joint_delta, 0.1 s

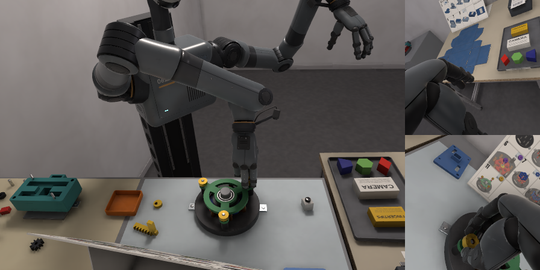R joints 126 31 -115 100 -86 75 -52, 486 1 79, 1 1 -100, 74 -67 0, 17, tips 16 31 122, 25 65 125, 6 65 125, -14 43 56. L joints -1 64 56 123 80 -113 11, 372 504 281, 0 0 -100, -100 0 0, 96, tips 17 13 122, 29 -106 123, 6 -107 125, -18 -107 121. Torso joints 588. Base. Camera 941 -356 663, -73 36 -58, 52 85 -12

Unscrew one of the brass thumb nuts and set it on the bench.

R509584498600383369340485t501519493i499487496m500488495r500500500 L500499501501500500500500 B500500500
